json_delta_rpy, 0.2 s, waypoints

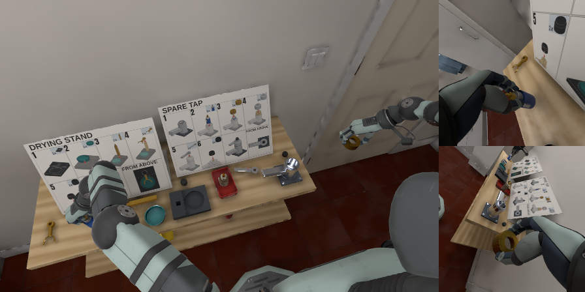R 467 -354 186, 1 1 -100, 44 90 1, 44, tips 12 10 104, 20 65 106, 5 67 105, -8 36 47. L 501 599 93, -1 0 -100, 13 -99 -1, 17, tips 13 -25 104, 19 -53 105, 5 -56 105, -8 -36 47. Base. Camera 109 218 909, 55 -13 -83, -28 -96 -3

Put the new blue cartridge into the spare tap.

{"right": {"position": {"x": -0.8, "y": 0.2, "z": 0.7}, "grip": 0.35, "thumb": {"thumb_x": 1.6, "thumb_y": 23.0, "thumb_z": -4.0}, "index": {"index_x": -0.4, "index_y": -9.9, "index_z": -2.1}, "middle": {"middle_x": 0.2, "middle_y": -12.0, "middle_z": -3.3}, "ring": {"ring_x": 0.0, "ring_y": 0.0, "ring_z": -0.1}}, "left": {"position": {"x": -1.1, "y": 0.6, "z": -0.3}, "rotation": {"roll": -0.2, "pitch": -0.1, "yaw": -22.0}, "grip": 0.02, "thumb": {"thumb_x": 0.1, "thumb_y": -10.5, "thumb_z": -3.3}, "index": {"index_x": -0.6, "index_y": 4.1, "index_z": -1.1}, "middle": {"middle_x": 0.0, "middle_y": 5.9, "middle_z": -2.0}, "ring": {"ring_x": 0.0, "ring_y": 0.0, "ring_z": -0.1}}}
